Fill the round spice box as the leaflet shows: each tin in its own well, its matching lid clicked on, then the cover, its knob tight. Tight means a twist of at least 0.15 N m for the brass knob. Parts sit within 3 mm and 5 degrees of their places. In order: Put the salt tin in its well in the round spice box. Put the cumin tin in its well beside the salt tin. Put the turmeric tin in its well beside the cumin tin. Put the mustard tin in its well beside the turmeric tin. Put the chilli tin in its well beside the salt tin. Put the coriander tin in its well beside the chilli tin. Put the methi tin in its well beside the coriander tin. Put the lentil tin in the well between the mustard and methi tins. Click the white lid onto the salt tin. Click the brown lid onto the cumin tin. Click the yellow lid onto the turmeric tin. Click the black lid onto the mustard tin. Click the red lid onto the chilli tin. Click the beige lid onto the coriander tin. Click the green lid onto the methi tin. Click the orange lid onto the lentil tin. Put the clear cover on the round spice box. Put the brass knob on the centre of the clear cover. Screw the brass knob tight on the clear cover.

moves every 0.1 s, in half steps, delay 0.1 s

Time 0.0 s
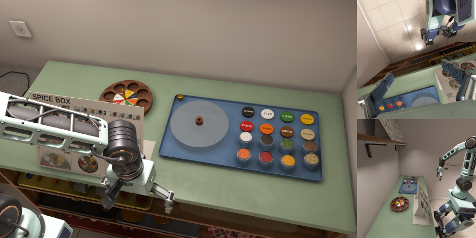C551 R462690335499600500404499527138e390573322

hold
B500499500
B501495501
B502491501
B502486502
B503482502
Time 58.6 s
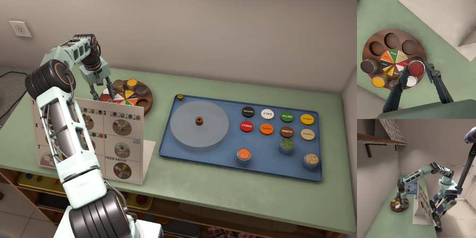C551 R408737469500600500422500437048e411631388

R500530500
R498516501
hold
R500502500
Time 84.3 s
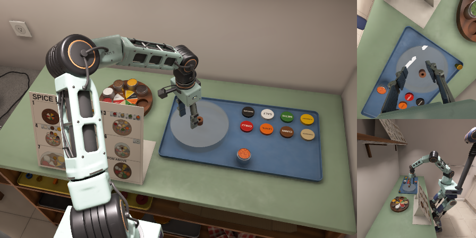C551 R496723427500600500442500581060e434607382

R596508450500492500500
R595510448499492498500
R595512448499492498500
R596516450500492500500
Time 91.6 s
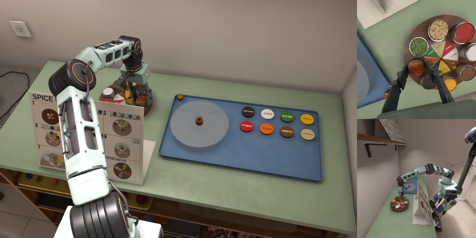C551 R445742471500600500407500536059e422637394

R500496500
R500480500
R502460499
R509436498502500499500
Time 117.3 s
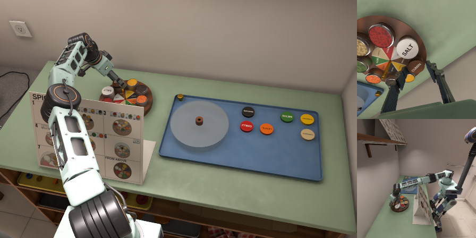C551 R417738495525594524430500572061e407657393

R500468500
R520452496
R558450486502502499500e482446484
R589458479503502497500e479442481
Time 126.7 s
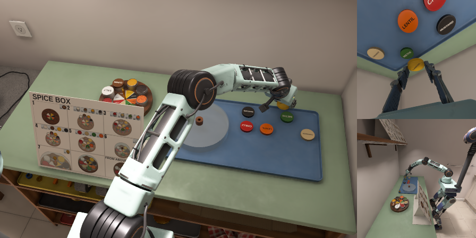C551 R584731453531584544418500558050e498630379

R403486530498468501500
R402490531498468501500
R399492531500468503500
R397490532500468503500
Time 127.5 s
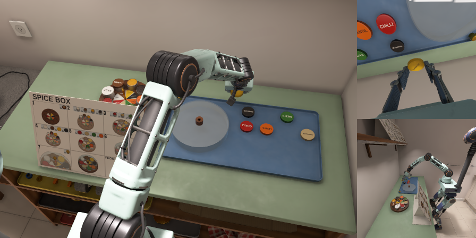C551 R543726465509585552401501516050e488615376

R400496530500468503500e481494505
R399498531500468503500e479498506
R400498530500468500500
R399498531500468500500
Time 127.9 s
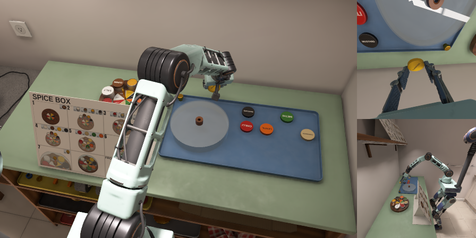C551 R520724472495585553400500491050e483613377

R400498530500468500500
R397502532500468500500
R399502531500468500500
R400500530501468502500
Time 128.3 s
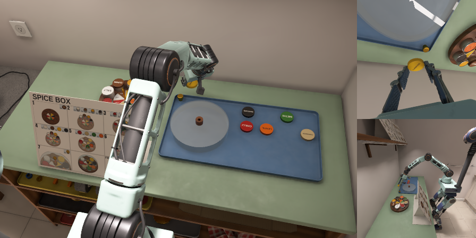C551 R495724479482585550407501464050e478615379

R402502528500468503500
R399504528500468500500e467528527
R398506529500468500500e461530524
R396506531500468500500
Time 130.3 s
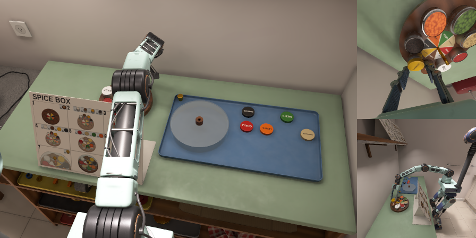C551 R433735496455585527449501414050e459644395

R497528503
hold
R497526503
hold
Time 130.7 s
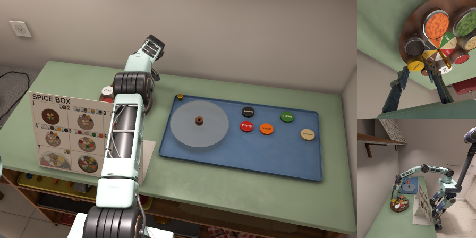C551 R433737496454585528449501414051e459647395

hold
R498512501
R500502500
R500500500
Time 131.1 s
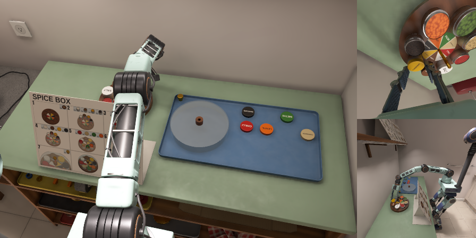C551 R433737496454585528449501414050e459646395

R500500500500500500510
hold
hold
hold
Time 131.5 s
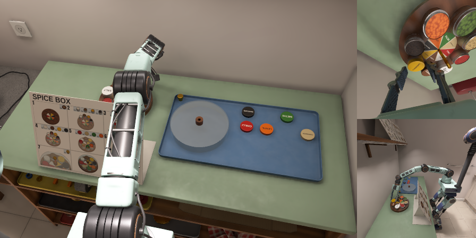C551 R433737496455585527449501414061e459646395

R500496500
R497484503
R495470504
R496476501
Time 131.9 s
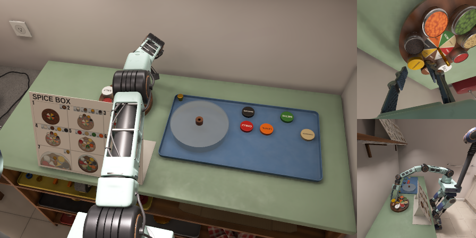C551 R433735496455585528449501414061e459645395

hold
R500502500
R501502502500500500471
R500500500
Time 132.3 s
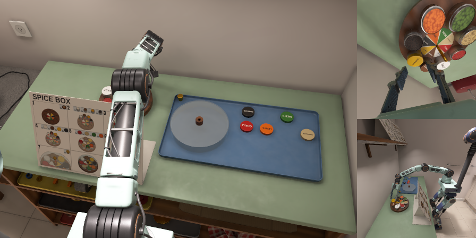C551 R432733496455585527449501414060e459643395

hold
R500500500
hold
hold
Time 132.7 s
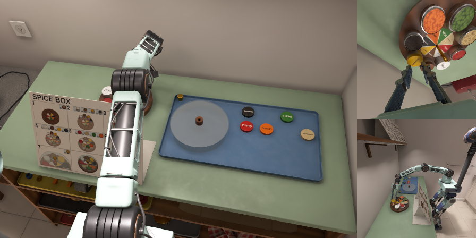C551 R432733496455585528449501414032e459643395

hold
R500504500
R500510500
R500512500
R500510500
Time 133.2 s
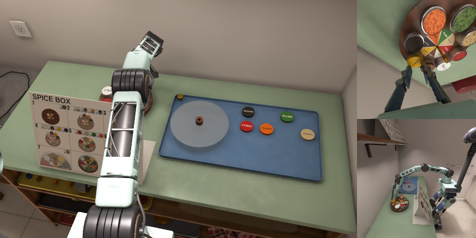C551 R432734496455585527449501414032e459644395

R498508501
R497512503
R497518503
R496524501
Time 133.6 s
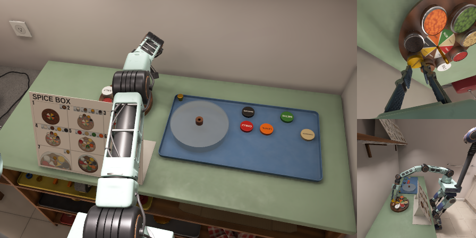C551 R432734497454585528449501414032e459645395

hold
hold
R496524501
hold
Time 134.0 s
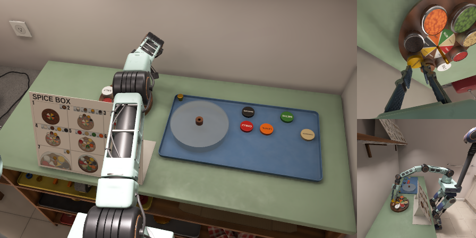C551 R432735497454584528449501414032e459646395

hold
hold
hold
hold
hold
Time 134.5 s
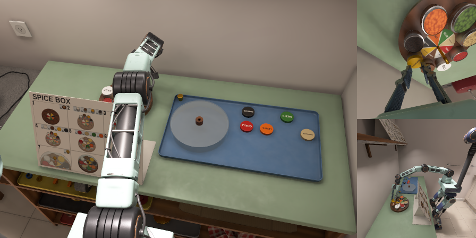C551 R432735497454584528449501414032e459646395

hold
R498512501
R503500500499500498528
R509486498499502498500
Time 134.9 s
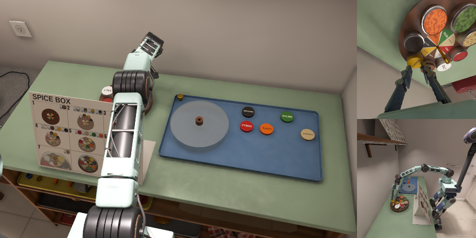C551 R432734497454585527449500414031e459646395

R521474494499506498500
R551470484497516497500e506442485
R582480474496524495500e512432480
R600486470495526494500
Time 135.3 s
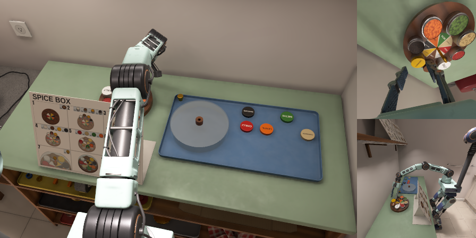C551 R440730494459586530442500419060e460638393

R601492469494526492500
R601496469494528492500
R601496469495528494500
R603498468493528495500
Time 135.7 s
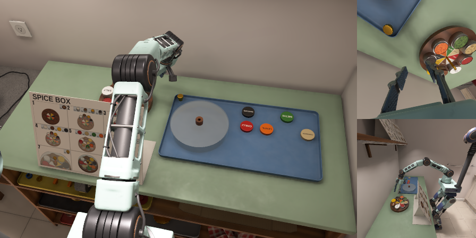C551 R462728487469589534426500432060e465626389

R601500469492528494500
R601500469492528494500
R600502467492528496500e513494494
R603502468492528496500
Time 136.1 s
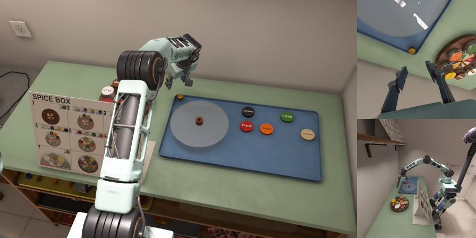C551 R485728480480592535413500450060e470621385

R601504469492526496500
R603504468491528495500
R600506468492528496500
R598508469492528496500
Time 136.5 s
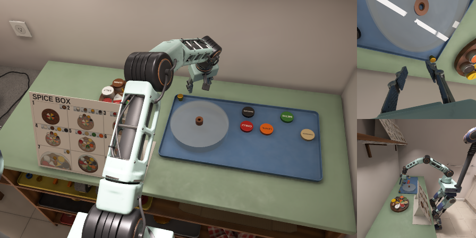C551 R507729473489594532405500469060e474621385

R601510469492528496500
R600512468492528499500
R603512468492528499500
R602516466492528499500e535540505
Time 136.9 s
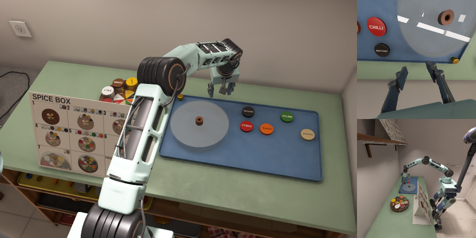C551 R529731466497596527400499490060e481626385

R596520468493526498500
R592528471493526498500
R587534473492526499500
R560538482494520499500
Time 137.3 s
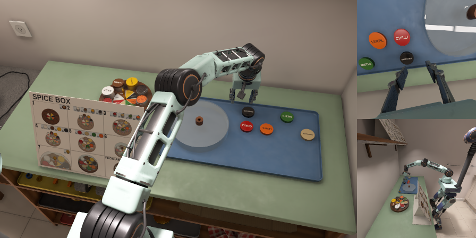C551 R551736459502598521401500511060e490636385

R529536492497512500500
R509520498
R502508499
hold
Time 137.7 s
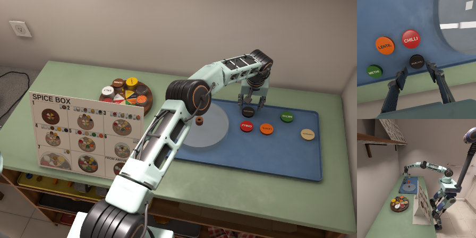C551 R557742457503598518402500518060e496645385

hold
hold
hold
R497512500
R494526499
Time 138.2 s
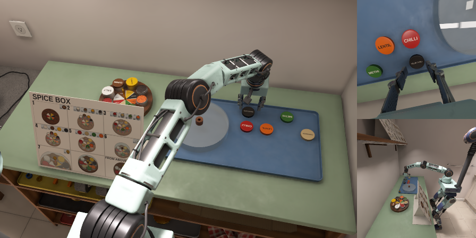C551 R557742457504598519402500518060e496645385

R494532499
R497526500
R500514500
R500504500
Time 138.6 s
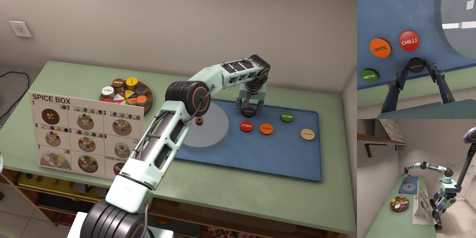C551 R556748457504598518402500518060e496648386

hold
R500500500500500500460
R500500500500500500460
R500500500500500500460
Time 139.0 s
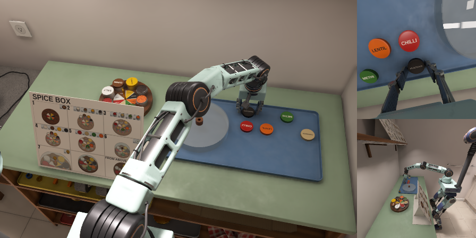C551 R556748457504598519402500518056e496648386

R500500500500500500460
R500500500500500500490
R500500500500500500490
R500500500500500500490
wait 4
R500482500
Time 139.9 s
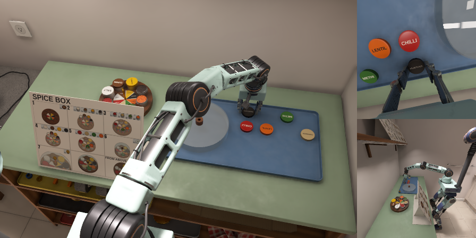C551 R556748457504598519402500518051e496648386

R493462501500498500500
R465446508500492500500
R434444517500488500500
R414452524498486501500e441450510
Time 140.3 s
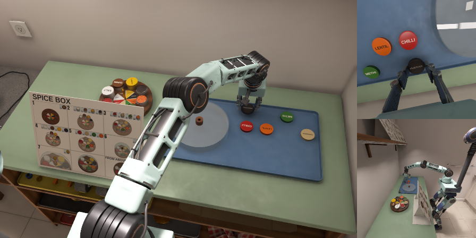C551 R554743458504598519401500517051e493642385

R405466523498484501500
R402476526498484501500
R401478527500486500500
R398484527500486500500
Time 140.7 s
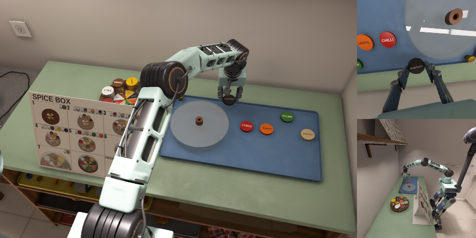C551 R533733463501598519400500504051e480631387

R397488525498484501500
R399488525498484501500
R398490527498484501500
R396492528500484500500e444494504
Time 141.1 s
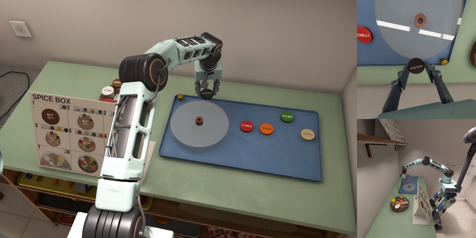C551 R510730469499598519400500493051e469625388

R396494528500484500500
R396494528500486500500
R399496525500486500500
R398498527501484502500
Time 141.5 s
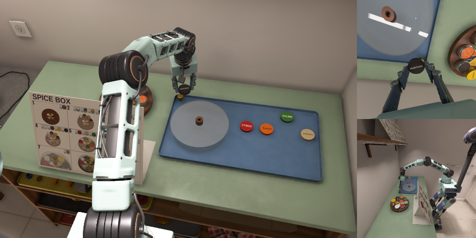C551 R490729474497598519402500482051e457624388

R398498527501484502500
R396500528500484500500
R398502527500484500500
R399506525500486500500e457528507
